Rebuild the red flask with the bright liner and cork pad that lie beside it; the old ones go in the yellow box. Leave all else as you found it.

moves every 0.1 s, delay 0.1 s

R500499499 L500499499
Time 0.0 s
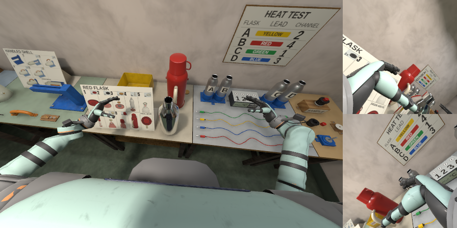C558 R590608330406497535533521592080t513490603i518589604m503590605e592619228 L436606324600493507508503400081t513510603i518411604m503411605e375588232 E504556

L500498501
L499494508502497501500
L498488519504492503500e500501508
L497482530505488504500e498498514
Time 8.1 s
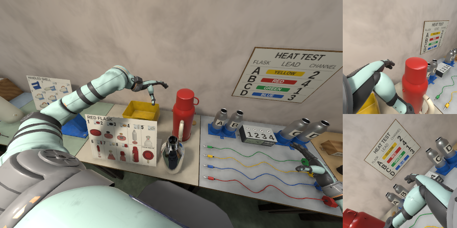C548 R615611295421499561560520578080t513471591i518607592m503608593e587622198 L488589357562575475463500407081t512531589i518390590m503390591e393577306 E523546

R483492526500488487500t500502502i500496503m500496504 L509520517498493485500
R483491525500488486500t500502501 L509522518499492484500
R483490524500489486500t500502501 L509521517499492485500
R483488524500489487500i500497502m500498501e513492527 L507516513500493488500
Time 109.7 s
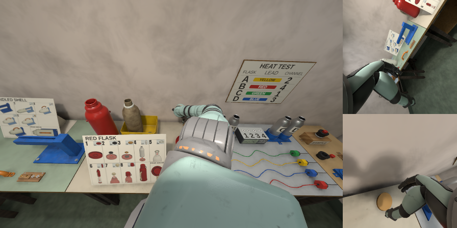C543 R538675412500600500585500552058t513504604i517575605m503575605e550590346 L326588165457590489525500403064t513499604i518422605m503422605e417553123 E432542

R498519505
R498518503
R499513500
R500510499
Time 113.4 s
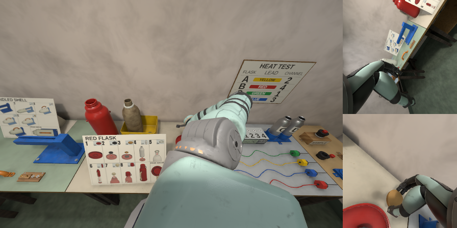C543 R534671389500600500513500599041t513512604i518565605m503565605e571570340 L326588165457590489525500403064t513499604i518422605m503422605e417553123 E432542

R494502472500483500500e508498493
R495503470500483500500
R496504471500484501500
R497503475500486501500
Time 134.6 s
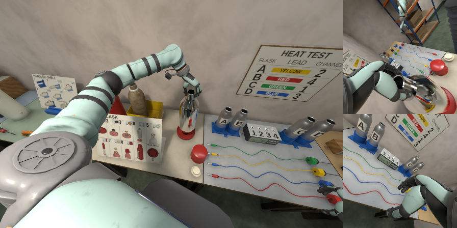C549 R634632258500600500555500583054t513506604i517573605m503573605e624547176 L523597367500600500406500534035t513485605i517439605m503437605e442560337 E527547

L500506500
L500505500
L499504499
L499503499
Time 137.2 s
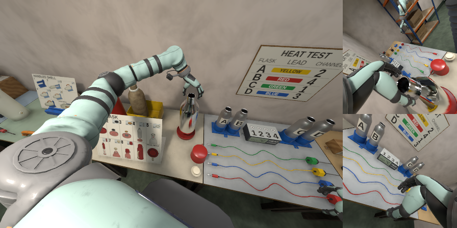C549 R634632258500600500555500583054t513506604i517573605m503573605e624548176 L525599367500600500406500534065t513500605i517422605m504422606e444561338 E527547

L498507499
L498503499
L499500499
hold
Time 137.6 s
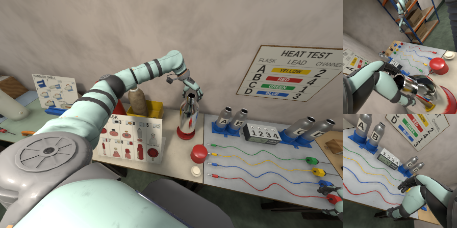C549 R634632258500600500555500583054t513506604i517573605m503573605e624548176 L525602367500600500406500534065t513500605i517422605m504422606e443563337 E527547

hold
Lt500499500i500502500m500502500
Lt500496500i500504500m500505500
Li500504500
Lt500496500i500504500m500505500
Lt500497500i500504500m500505500
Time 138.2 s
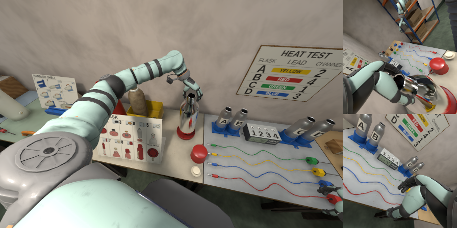C549 R634632258500600500555500583054t513506604i517573605m503573605e624548176 L525602367500600500406500534057t513496605i517426605m504427606e443563337 E527547

Lt500497500i500504500m500505500
Lt500496500i500504500m500505500
Li500505500m500505500
Lt500496500i500505500m500506500
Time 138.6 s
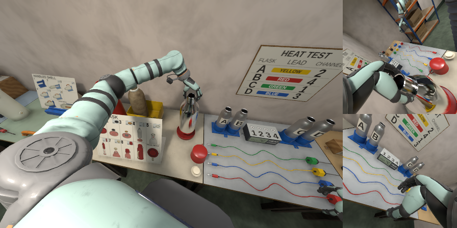C549 R634632258500600500555500583054t513506604i517573605m503573605e624548176 L525602367500600500406500534048t513493605i517431605m504433606e443563337 E527547

Lt500496500i500505500m500506500
Lt500496500i500505500m499506500
Lt499500500i500505500m499501500
Li500506500
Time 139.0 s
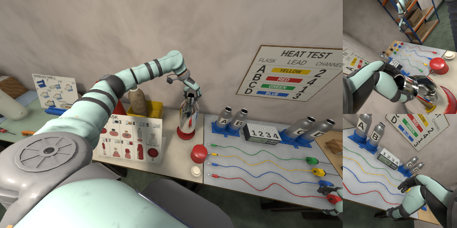C549 R634632258500600500555500583054t513506604i517573605m503573605e624548176 L525602367500600500406500534040t513490605i517437606m503438606e443563337 E527547

Lt500495499i500503499m500503499
Lt501481497i500509498m501507498
Lt502476495i500512496m501509497
Lt502478496
L499497500t502478495i499514496m500510497
L499495499i499514497
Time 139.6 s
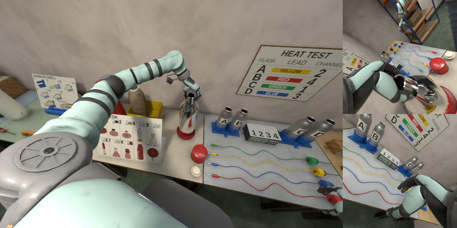C549 R634632258500600500555500583054t513506604i517573605m503573605e624548176 L525602367500600500406500534036t513488604i518440605m504439605e443563337 E527547

L498495499
L498495498t501475494i500516496m500511497
L498496498t501472493i500518495
L497497498t501469492i499519494m501512496
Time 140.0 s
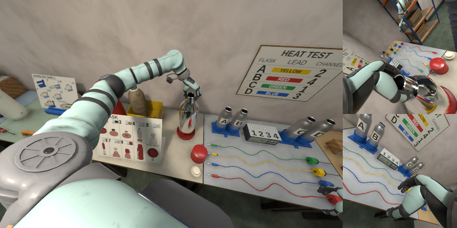C549 R634632258500600500555500583054t513506604i517573605m503573605e624547176 L525602367500600500406500534036t514488604i518440605m503439605e443563337 E527547

Li499519494
L498497498m501512496
L498498498t502469491
L498499498
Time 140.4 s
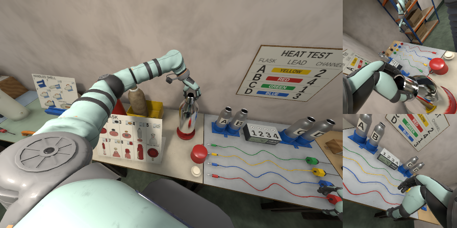C549 R634632258500600500555500583054t513506604i517573605m503573605e624547176 L524602366500600500406500534035t513488605i518440605m503440606e442563337 E527547

L498500498
L498500499
hold
L499500499
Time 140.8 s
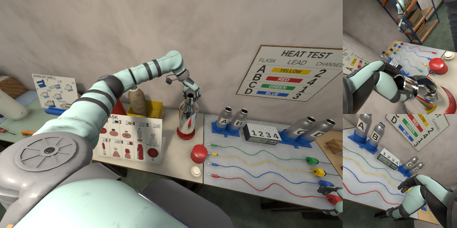C549 R634632258500600500555500583054t513506604i517573605m503573605e624547176 L524602366500600500406500534035t513488604i518440605m503440606e442563337 E527547

hold
hold
L498499500t502476495i499514496m500510497
L498498500t500492499i500505499m500503499
Lt500501500i500499500m500499500
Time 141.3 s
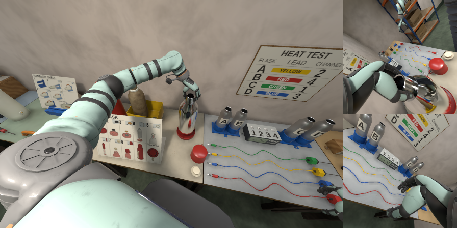C549 R634632259500600500555500583054t513506604i517573605m503573605e624548176 L524602366500600500406500534035t513488605i518440605m503440606e442563337 E527547

L499496499t500501500i500499500
L499489499t500501500i500498500m500498500
L499482499t500501500i500498500m500498500
L499478499t500504500i500494500m500493500e500485502
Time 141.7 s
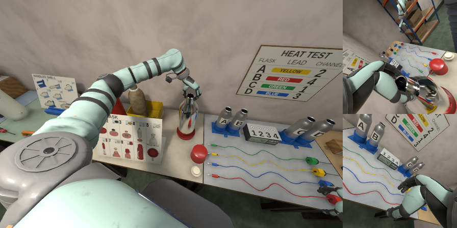C549 R634632258500600500555500583054t513506604i517573605m503573605e624548176 L524599366500600500406500534041t513491605i518437605m503437606e442562337 E527547

L499477499t500508500i500488500m500489500
L499485499t499509500i500486500m500487500
L498494500t499505500i500491500
hold
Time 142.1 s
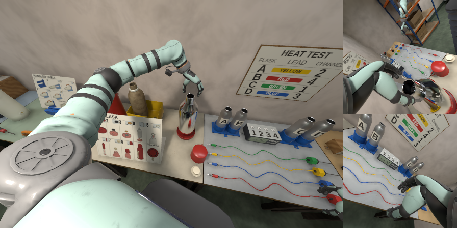C549 R634631258500600500555500583054t513506604i517573605m503573605e624547176 L524592366500600500406500534061t513499605i518424606m503425606e442557338 E527547

hold
L488491508502498499500t500503500i500496500m500496500
L475483516504495499500t500507500i500493500m501493500
L463482519505493498500t500506500m501494499
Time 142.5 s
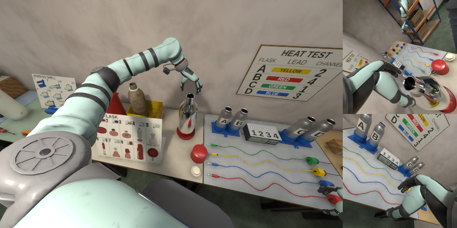C549 R634631258500600500555500583054t513506604i517573605m503573605e624547176 L522591368501600502406500533066t513500605i518422606m503421606e440556338 E527547

L455485521506493498500
L450490521506493499500
L449493520506492499500
L450497520506492499500
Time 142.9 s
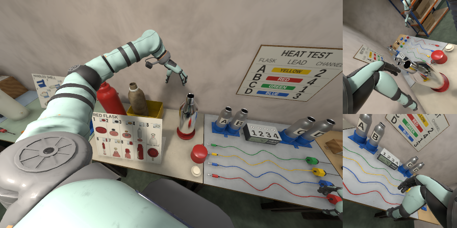C549 R634631258500600500555500583054t513506604i517573605m503573605e624547176 L501584379503599512402500521078t512506605i518416606m504416605e426553335 E527547

L450500519507492499500
L450503517507492499500
L450505517507493500500
L450507517507492500500e475496483
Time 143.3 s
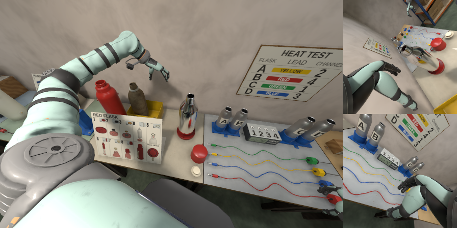C549 R634631258500600500555500583054t513506604i517573605m503573605e624547176 L479585388502598522400501509078t512506605i518416606m504416605e411553328 E527547

L451509517507492500500
L451512518507492501500
L452514518507491501500
L454516519507491501500
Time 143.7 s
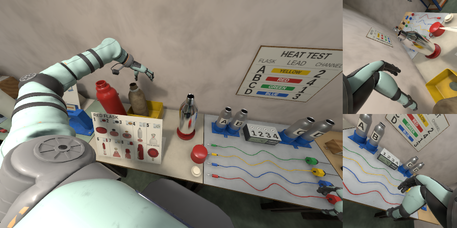C549 R634632259500600500555500583054t513506604i517573605m503573605e624548176 L457591397499595532400500496078t512506605i518416606m504416605e402552321 E527547

L457518520507492501500
L464517518506493501500
L474515515505494501500
L487508508504496501500
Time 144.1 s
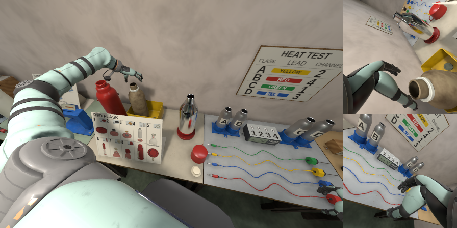C549 R634632259500600500555500583054t513506604i517573605m503573605e624548176 L439599406494591541401500485078t512506605i518416606m504416605e398556317 E527547

L497501502
L500498499
hold
hold
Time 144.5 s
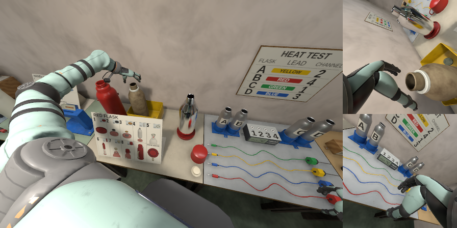C549 R634632259500600500555500583054t513506604i517573605m503573605e624548176 L437601407492590543402500482078t512506605i518416606m504416605e398557317 E527547

hold
L501498499
hold
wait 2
L500509495
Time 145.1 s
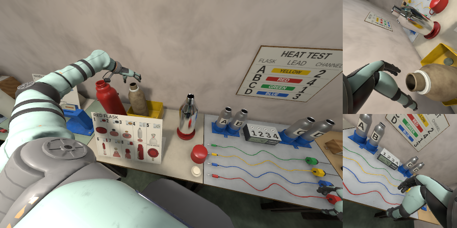C549 R634632259500600500555500583054t513506604i517573605m503573605e624548176 L437600407492590543402500482078t512506605i518416606m504416605e398557317 E527547

L500519492e496503497
L500520494
L500518497
L500514499
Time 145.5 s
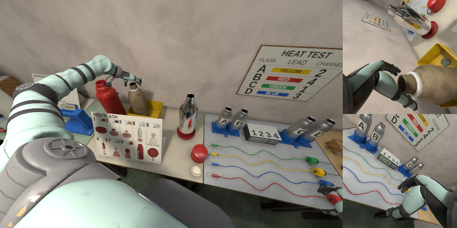C549 R634631259500600500555500583054t513506604i517573605m503573605e624547176 L437607405492590543402500482078t512506605i518416606m504416605e396558316 E527547

L499509499
L500503498
hold
hold
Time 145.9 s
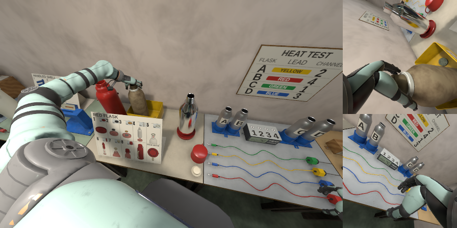C549 R634631258500600500555500583054t513506604i517573605m503573605e624547176 L437612405492590543402500482078t512506605i518416606m504416605e397561316 E527547

hold
Lt500498500i500502500m500503500
Lt500496500i500504500m500506500
Lt500496500i500504500
Lt500496500i500504500m500505501
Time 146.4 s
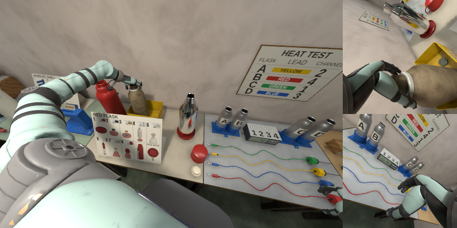C549 R634631259500600500555500583054t513506604i517573605m503573605e624547176 L437611405492590543402500482071t513503605i518419606m504420605e397561316 E527547

Lt500496500i500504500m500505501
Lt500496500m500505500
Lt500497500i500503500m500505500
Lt500497500i500503500m500505500
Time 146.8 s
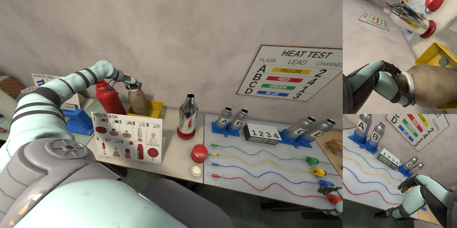C549 R634631259500600500555500583054t513506604i517573605m503573605e624547176 L437611405492590543402500483061t513498605i518423606m504426606e397561316 E527547

Lt500497500i500503500m499505500
Lt500497500i500503500m499502500
Lt500502500i500503500m500500499
Li500504500
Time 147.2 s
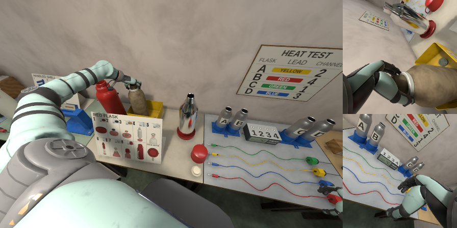C549 R634631259500600500555500583054t513506604i517573605m503573605e624547176 L437611405492590543402500483056t513497605i518427606m503429606e397561316 E527547

hold
Li500504500
Lt500499500i500500499
L499499499t500495500i500502499m500502500
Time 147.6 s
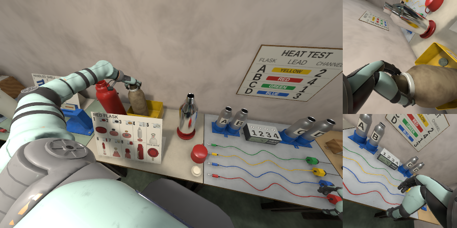C549 R634631259500600500555500583054t513506604i517573605m503573605e624547176 L437611405492590543402500483057t513499605i518430606m504429605e397561316 E527547

Lt500490500i500504500m500503500
Lt500490500i500506500m500504500
L500497499t501489500i499509500m500505500
L500492499m500506500
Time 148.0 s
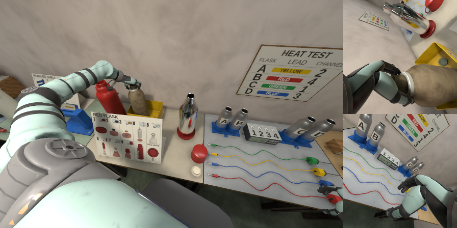C549 R634631259500600500555500583054t513506604i517573605m503573605e624547176 L437612405492590543402500483054t512496605i518430605m504429605e397561316 E527547

L500485499
L500475499
L501468498500501500500
L509473494500504500500
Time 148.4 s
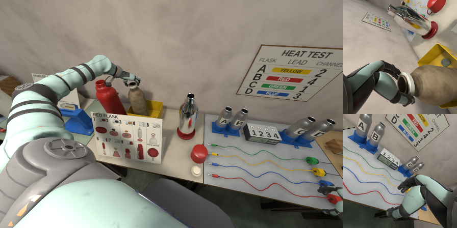C549 R634631258500600500555500583054t513506604i517573605m503573605e624547176 L437604405492590543402500483053t513497605i517431605m503431605e396558316 E527547

L519481489500507500500
L531486483500510500500
L541487479500512499500
L546486477499513499500
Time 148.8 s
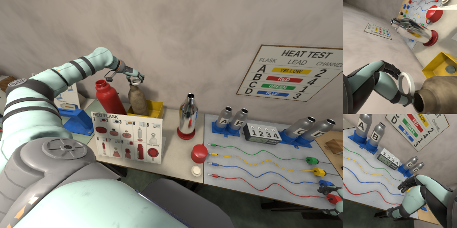C549 R634631259500600500555500583054t513506604i517573605m503573605e624547176 L448596400497590544400500495053t513497605i517431605m503431605e396554316 E527547

L547486477499513500500
L547486478500512500500t499488500m500504499e510497509
L547486478500510499500
L547487478500509499500
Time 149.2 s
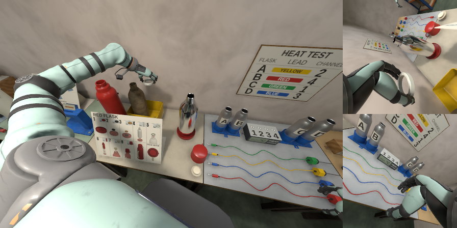C549 R634631259500600500555500583054t513506604i517573605m503573605e624547176 L469590390505590543401499513053t513497605i517431605m503431605e399553319 E527547

L547488479500509499500
L547490479500508500500
L548493479500507500500
L548497479499506499500
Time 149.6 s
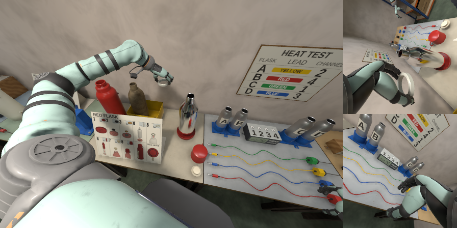C549 R634631259500600500555500583054t513506604i517573605m503573605e624547176 L491586381510590542403499525053t512497605i517431605m503431605e407554325 E527547

L548500478500505499500
L547504478500504499500
L546506478500504499500
L539507480
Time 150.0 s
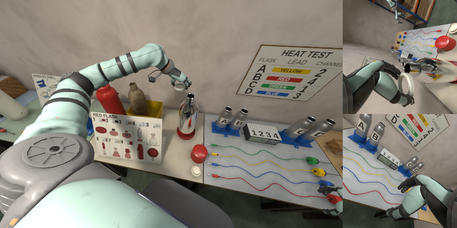C549 R634631258500600500555500583054t513506604i517573605m503573605e624547176 L513588371514590541405500532053t512497605i517431605m503431605e419557332 E527547

L529507484500501500500
L516504490
hold
hold
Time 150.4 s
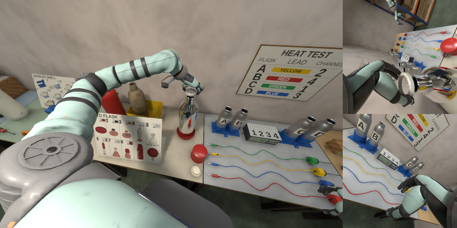C549 R634631258500600500555500583054t513506604i517573605m503573605e624547176 L524591366514590540406499534053t512497605i517431605m503431605e428560335 E527547

hold
hold
hold
hold
L498499500
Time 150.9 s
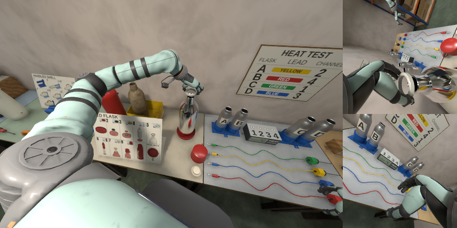C549 R634631258500600500555500583054t513506604i517573605m503573605e624547176 L524591366514590540406500534053t512497605i517431605m503431605e429560335 E527547

hold
hold
hold
L498509498
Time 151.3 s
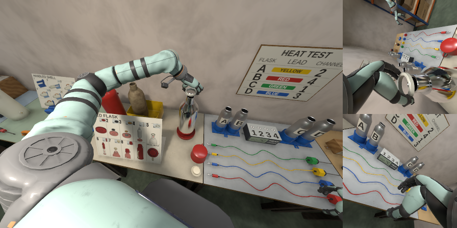C549 R634631258500600500555500583054t513506604i517573605m503573605e624547176 L524591366515590540406500534053t512497605i517431605m503431605e428560335 E527547

L498519498
L499522498
L499521499
L499516499t502488500
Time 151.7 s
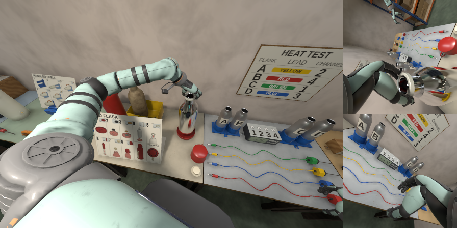C549 R634631258500600500555500583054t513506604i517573605m503573605e624547176 L524599366515590540406500534053t512497605i517431605m503431605e428564334 E527547

L499510499
L499508499
L499507499
L499504500
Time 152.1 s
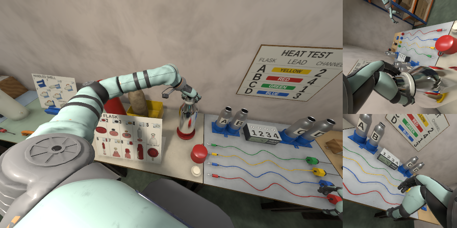C549 R634631258500600500555500583054t513506604i517573605m503573605e624547176 L524604366514590540406500534053t513497605i517431605m503431605e428567333 E527547

hold
hold
R491500503499494499500t500497500i500503500m500503500 L499499500t500491500i500506499m500503499
R482503506499489498500 Lt500497500i500502500m500501500
